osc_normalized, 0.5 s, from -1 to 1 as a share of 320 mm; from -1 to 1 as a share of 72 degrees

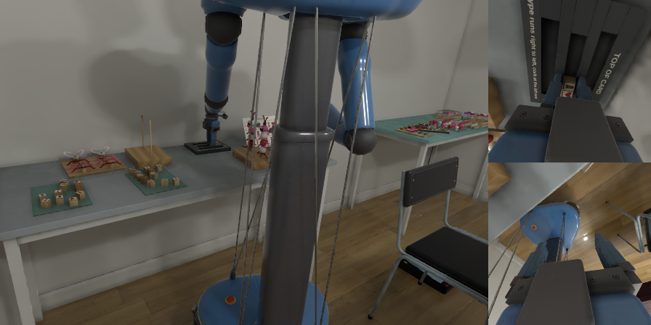R 220 -216 93, 0 0 -100, 0 -100 0, 94. L 649 170 32, 0 0 -100, 94 33 0, 32. Base. Camera -972 382 512, 91 -22 -34, -22 -97 6

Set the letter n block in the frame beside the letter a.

[0.000, 0.000, 0.000, 0.000, 0.000, 0.000, -1.00, -0.072, 0.059, 0.141, 0.000, -0.001, 0.014, 0.32, 0.000, 0.000, 0.000]
